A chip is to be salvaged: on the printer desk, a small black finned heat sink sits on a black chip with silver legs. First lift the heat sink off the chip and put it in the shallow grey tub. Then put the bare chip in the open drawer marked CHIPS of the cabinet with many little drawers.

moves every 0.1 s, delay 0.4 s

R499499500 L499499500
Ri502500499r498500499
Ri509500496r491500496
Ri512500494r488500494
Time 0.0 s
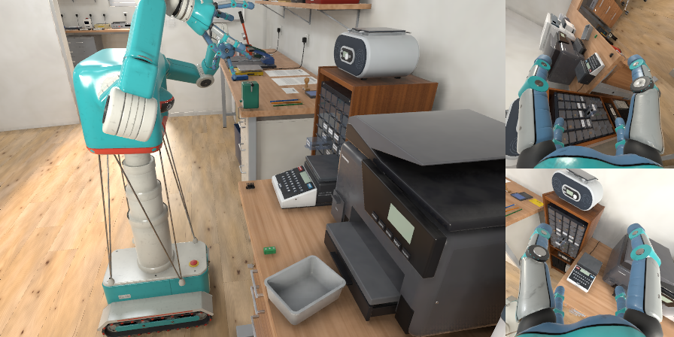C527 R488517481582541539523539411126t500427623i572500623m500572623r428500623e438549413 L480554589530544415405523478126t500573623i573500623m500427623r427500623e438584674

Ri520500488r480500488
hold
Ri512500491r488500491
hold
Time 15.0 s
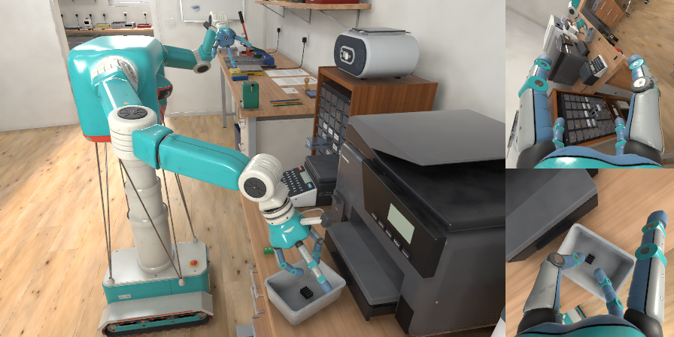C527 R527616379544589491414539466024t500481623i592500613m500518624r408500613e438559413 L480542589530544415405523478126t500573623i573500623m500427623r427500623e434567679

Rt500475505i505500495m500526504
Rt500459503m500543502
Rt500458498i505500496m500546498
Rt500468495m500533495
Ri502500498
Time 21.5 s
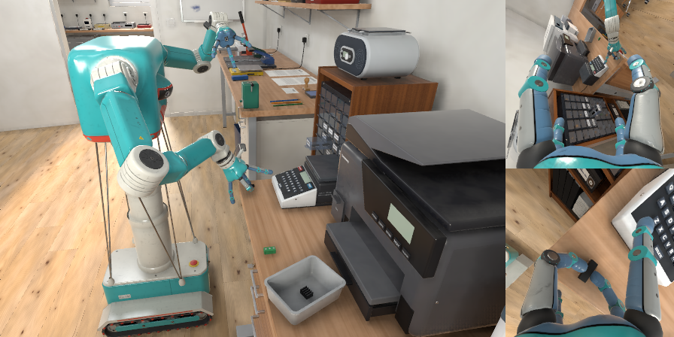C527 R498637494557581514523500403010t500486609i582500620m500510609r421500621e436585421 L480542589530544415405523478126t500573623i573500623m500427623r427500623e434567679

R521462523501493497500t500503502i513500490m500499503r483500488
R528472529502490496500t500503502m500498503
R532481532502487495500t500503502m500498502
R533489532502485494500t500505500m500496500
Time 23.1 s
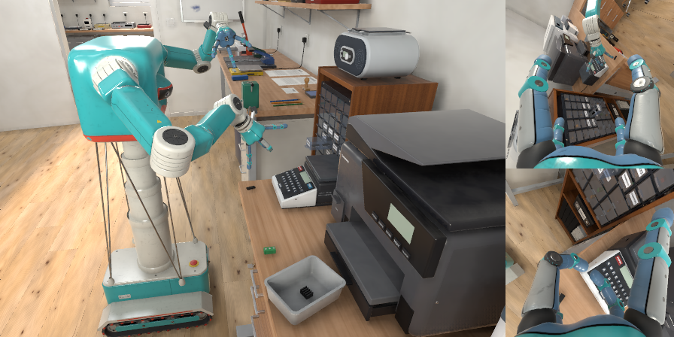C527 R509613507558576529544500410022t500481612i595500610m500517611r408500612e449576425 L480542589530544415405523478126t500573623i573500623m500427623r427500623e434567679

R483522486499502501500r498500498
R491518491r497500497
R497512496
R500507500
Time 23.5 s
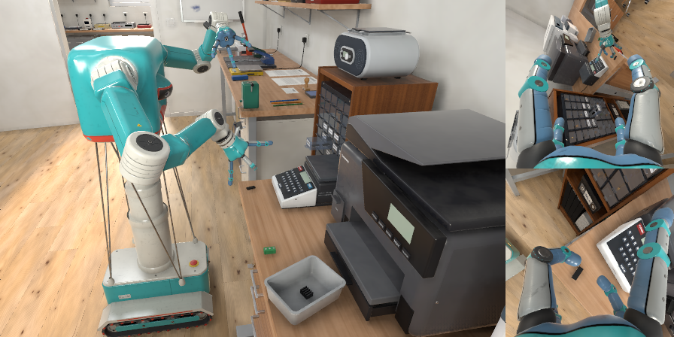C527 R496624497557578525539500408036t500475611i595500610m500524611r406500611e437576417 L480542589530544415405523478126t500573623i573500623m500427623r427500623e434567679

R501503500
hold
hold
hold
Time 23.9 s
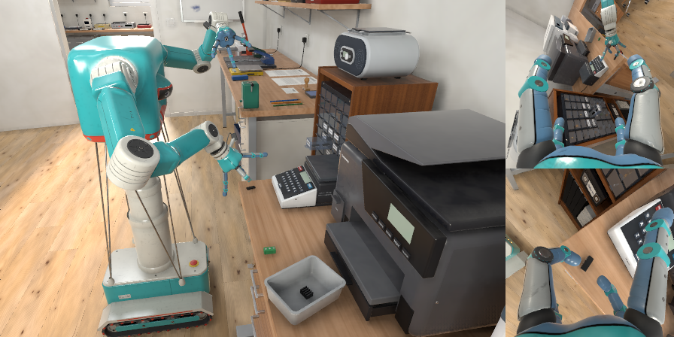C527 R494630495557578524539500408036t500475611i595500610m500524611r406500611e433578417 L480542589530544415405523478126t500573623i573500623m500427623r427500623e434567679

R505503499500500501500t500505500m500495500r497500497
R510509497500499501500i501500499
R510514497
R506517498500499500500t500501499m500498499r498500498
R503516500t500503498i499500500m500495497r499500499
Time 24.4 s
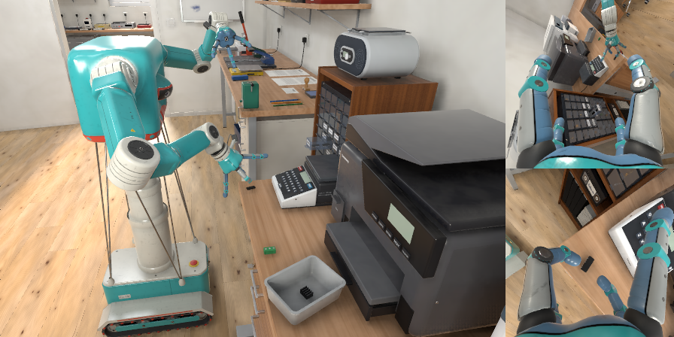C527 R494631494557579524539500408036t500475611i595500610m500524611r406500611e433579417 L480542589530544415405523478126t500573623i573500623m500427623r427500623e434567679

R501512500t500499500i502500498m500499500r497500497
R500507500t500501500i502500499m500496499r498500498
R499503499t500498501i504500496m500502501r496500496
R499501499t500501501i503500497m500501501r498500498
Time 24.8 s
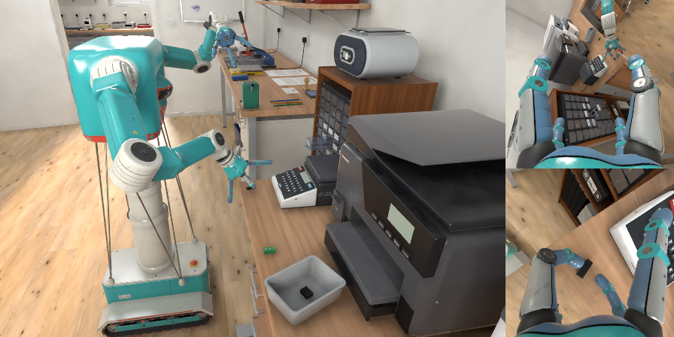C527 R498638493556579525540500408026t500480610i594500610m500520611r407500611e434582419 L480542589530544415405523478126t500573623i573500623m500427623r427500623e434567679

Rr496500496
Rt500503501m500497501
Rt500504501m500496501
Rt500504501
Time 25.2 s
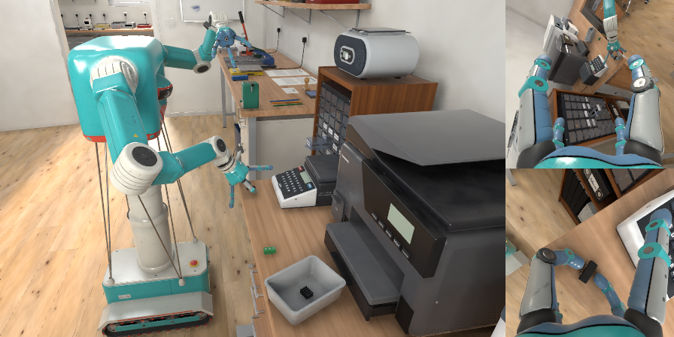C527 R499641493556579525540500408024t500480610i594500610m500518610r408500612e433583419 L480542589530544415405523478126t500573623i573500623m500427623r427500623e434567679

Rt500504500m500496500
Rt500504500m500495500
Rt500504500
Rt500504500m500496500
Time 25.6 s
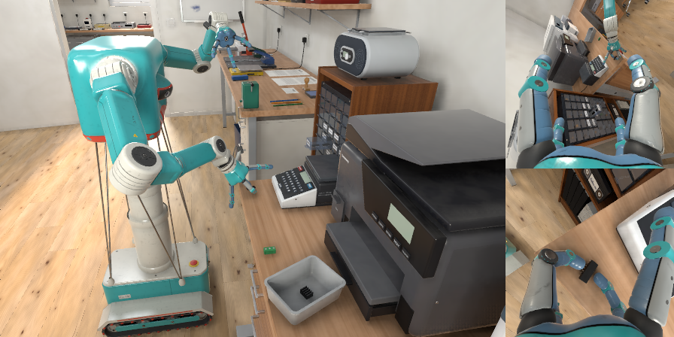C527 R499640493556579525540500408019t500484611i596500609m500516611r408500612e433583419 L480542589530544415405523478126t500573623i573500623m500427623r427500623e434567679

Rt500500499m500498499
Rt500502498i497500503m500495496r498500498
Rt500504496i495500504m500492494r501500501
Rr504500503
